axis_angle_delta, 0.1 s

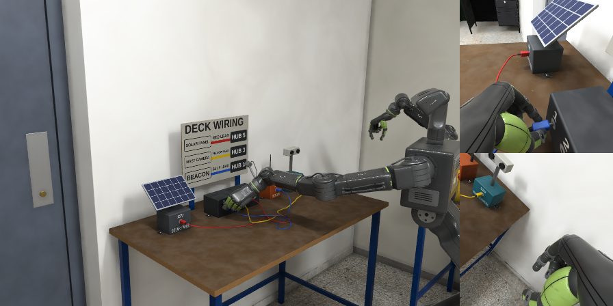R 360 -390 284, 0 1 -100, 100 0 0, 17, tips 15 24 124, 15 70 126, 6 44 74, -10 40 66, -21 39 60. L 742 399 51, 62 -5 -78, -9 -100 -1, 1, tips 15 -36 124, 16 -59 125, 7 -45 63, -10 -43 56, -21 -42 51. Base. Camera -268 1787 692, 57 -79 -23, -81 -59 0

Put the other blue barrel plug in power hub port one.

right position: 0.0 0.0 0.0; gripper: 1.7; thumb: 0.0 0.1 0.0; index: 0.0 0.0 0.0; middle: 0.0 0.0 0.0; ring: 0.0 0.0 0.0; little: 0.0 0.0 0.0
left position: 0.5 -0.3 0.0; rotation: -0.24 -0.68 -0.69 0.2; gripper: 0.0; thumb: 0.6 -3.1 -1.5; index: 0.6 3.1 -1.6; middle: 0.0 0.0 0.0; ring: 0.0 0.0 0.0; little: 0.0 0.0 0.1
base: 0.0 0.0 0.0
